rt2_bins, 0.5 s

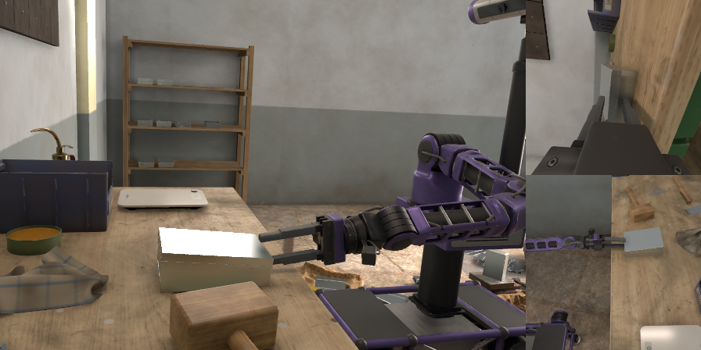R 637 424 40, 99 2 -13, -13 0 -99, 32. Camera 838 1155 317, -24 -95 -19, -97 24 6

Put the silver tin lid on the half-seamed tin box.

0 129 128 128 128 128 128 219
